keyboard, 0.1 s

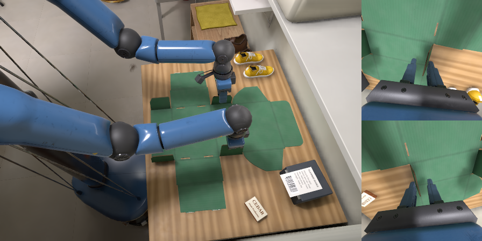R 151 776 330, 8 99 13, -9 -12 99, 30. L 134 775 527, 9 99 -11, -7 11 99, 30. Base. Camera 868, -4 88 48, 100 4 0

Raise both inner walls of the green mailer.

R> a9 r5 s15 k1 z10 L> a11 r5 w13 z10
